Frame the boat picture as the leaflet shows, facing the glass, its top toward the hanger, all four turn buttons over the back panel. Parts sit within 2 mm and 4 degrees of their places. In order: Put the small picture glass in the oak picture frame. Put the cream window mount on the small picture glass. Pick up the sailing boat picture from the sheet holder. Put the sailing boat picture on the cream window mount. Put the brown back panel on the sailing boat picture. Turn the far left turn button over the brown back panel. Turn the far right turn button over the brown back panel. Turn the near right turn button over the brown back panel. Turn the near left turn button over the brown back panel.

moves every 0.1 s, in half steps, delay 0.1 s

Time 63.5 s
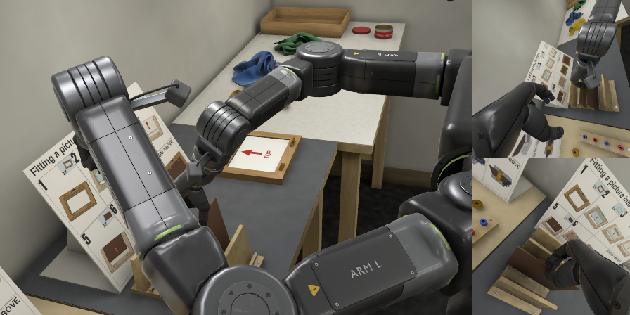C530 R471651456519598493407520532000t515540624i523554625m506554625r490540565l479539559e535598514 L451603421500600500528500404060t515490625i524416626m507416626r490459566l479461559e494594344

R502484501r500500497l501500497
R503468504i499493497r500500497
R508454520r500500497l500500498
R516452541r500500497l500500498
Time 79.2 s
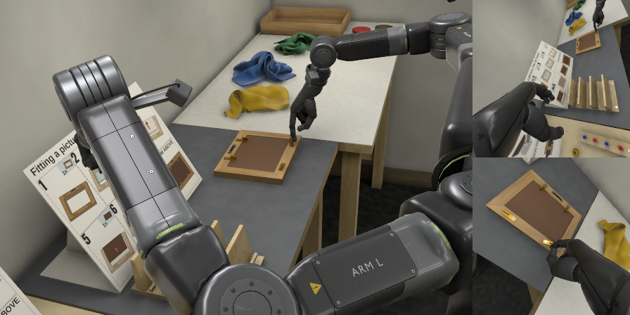C530 R540670582539591488413541527000t533578594i529609622m505540564r490538559l478538554e619603568 L451603421500600500528500404060t515490625i524416626m507416626r490459566l479461559e494594344

R477498493
R480498490
R486498489
R491498491
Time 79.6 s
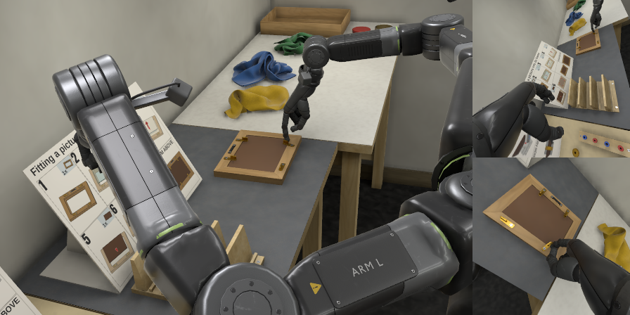C530 R536670581539591488413541528000t533578594i529610621m505540564r490538559l478538554e615604568 L451603421500600500528500404060t515490625i524416626m507416626r490459566l479461559e494594344

R495494491
R499480493
R501464489
R501466461
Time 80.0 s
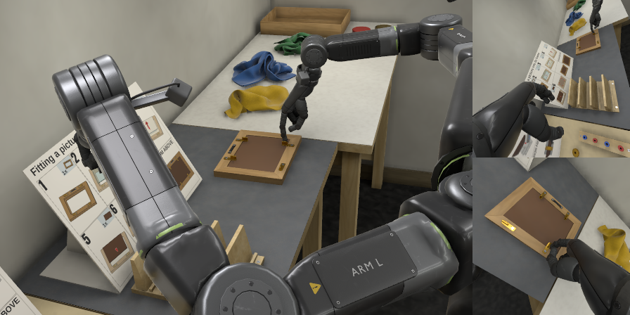C530 R535668580539591488413541528000t533578594i529610621m505540564r490538559l478538554e614604568 L451603421500600500528500404060t515490625i524416626m507416626r490459566l479461559e494594344

R499478424
R499492393
R499496382
R499498377
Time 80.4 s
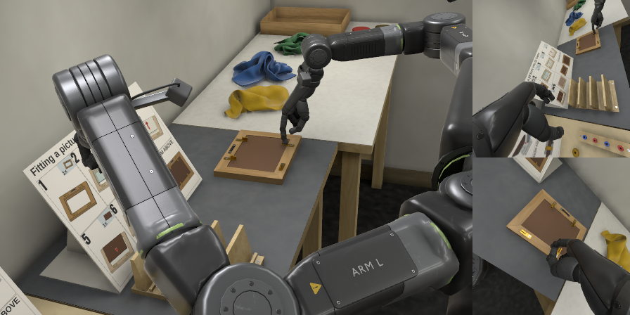C530 R534665566539592488413540528000t533578594i529610621m505540564r490538559l478538554e615603568 L451603421500600500528500404060t515490625i524416626m507416626r490459566l479461559e494594344

R498502386e482500500
R495516418e476504499
R493530454e482506500
R485530486
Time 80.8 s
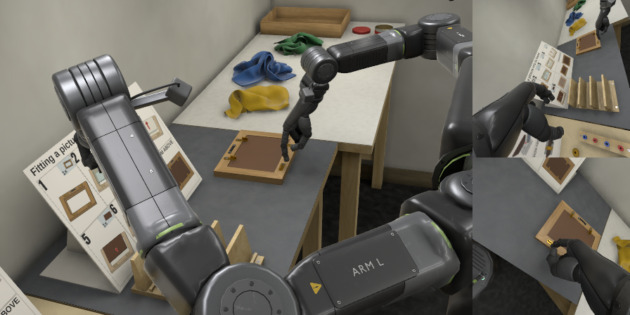C530 R534666547539592488413540528000t533578594i529610621m505540564r490538559l478538554e612603568 L451603421500600500528500404060t515490625i524416626m507416626r490459566l479461559e494594344

R475516501
R471504508
R474498512
R480498515i500501500
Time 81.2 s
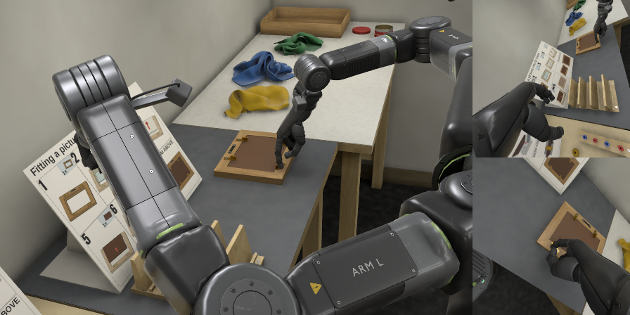C530 R529670547539591488413541527000t533578594i529609621m505540564r490538559l478538554e608605568 L451603421500600500528500404060t515490625i524416626m507416626r490459566l479461559e494594344

R484498519
R490498520
R496498518
R498498513
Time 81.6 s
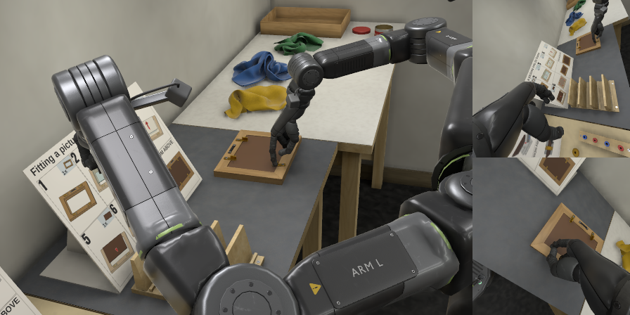C530 R526670550539591488413541527000t533578594i529610622m505540564r490538559l478538554e605605567 L451603421500600500528500404060t515490625i524416626m507416626r490459566l479461559e494594344

R499496506
R502490501i499501499
R501480498
R503464495
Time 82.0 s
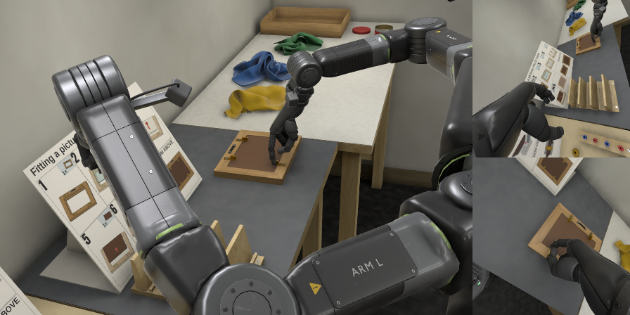C530 R526669552539591488413541527000t533578594i529610621m505540564r490538559l478538554e605605567 L451603421500600500528500404060t515490625i524416626m507416626r490459566l479461559e494594344

R502452492
R501460494i500499500
hold
hold
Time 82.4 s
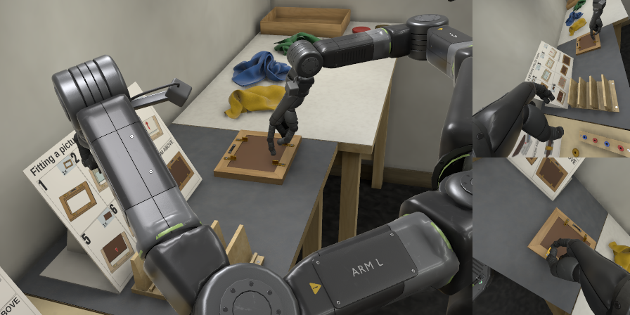C530 R526662551539591488413540528000t533578594i528610621m505540564r490538559l478538554e605603568 L451603421500600500528500404060t515490625i524416626m507416626r490459566l479461559e494594344

R501498498
hold
R498490499
R488478501
R474456503
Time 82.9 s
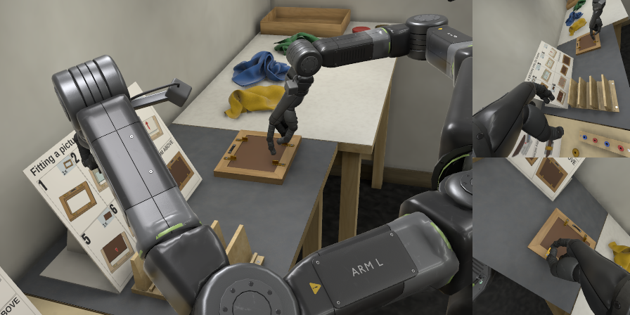C530 R525661551539591488413541528000t533578594i528610621m505540564r490538559l478538554e605603568 L451603421500600500528500404060t515490625i524416626m507416626r490459566l479461559e494594344

R455434505
R443416508e442468492
R438408508499500497500
R446416507
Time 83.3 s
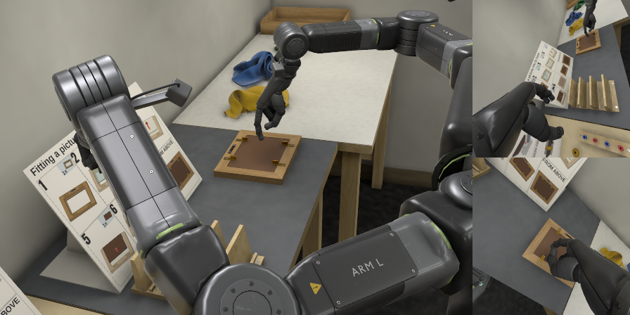C530 R516649552539591488413541528000t533578594i528610621m505540564r490538559l478538554e598600567 L451603421500600500528500404060t515490625i524416626m507416626r490459566l479461559e494594344

R461438503
R479464501
R493482501
hold
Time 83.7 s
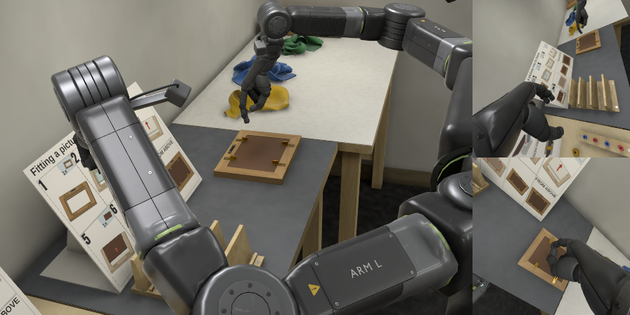C530 R509639553540591487413542527000t533578594i528610621m505540564r490538559l478538554e589595565 L451603421500600500528500404060t515490625i524416626m507416626r490459566l479461559e494594344

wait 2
Rt500500501i500500501
Rt499494508i499500501m500499504r500500501
Rt496470526i497497503m500501525r500497514l500498503
Rt491443531i494493503m499526552r499509545l501498527
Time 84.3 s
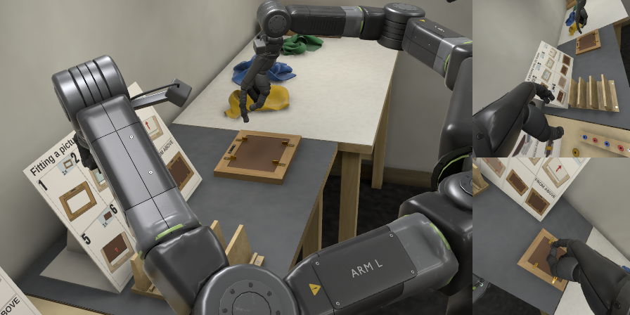C530 R509638553540591487413542527000t533577596i528610621m505540565r490538559l478538554e588595564 L451603421500600500528500404060t515490625i524416626m507416626r490459566l479461559e494594344

Rt485424520i494496502m499559553r497541560l498521550
Rt486440505m499556533r498568545l491558545
Rt491467497m500534508r499555517l493568518
Rt496486496m500517499r500526501l497545497
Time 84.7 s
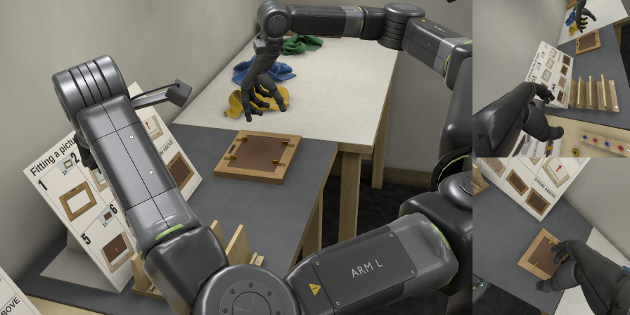C530 R509638553540591487413542527080t519502627i522606624m504588626r488574622l475558606e588595564 L451603421500600500528500404060t515490625i524416626m507416626r490459566l479461559e494594344

Rm500511499r500512498l501514495
Rm500507500l501505497
hold
Rt500499500
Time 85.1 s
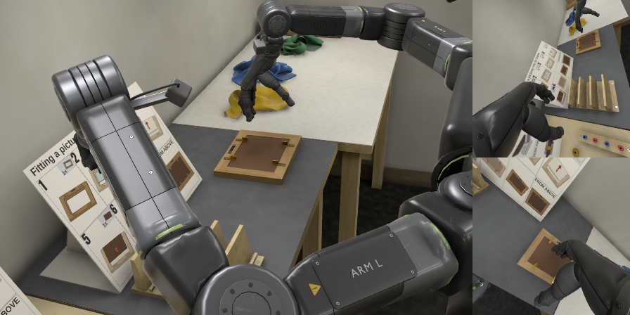C530 R509638553540591487413542527096t515489623i521606624m504606625r488605622l472602603e588595564 L451603421500600500528500404060t515490625i524416626m507416626r490459566l479461559e494594344

hold
hold
hold
hold
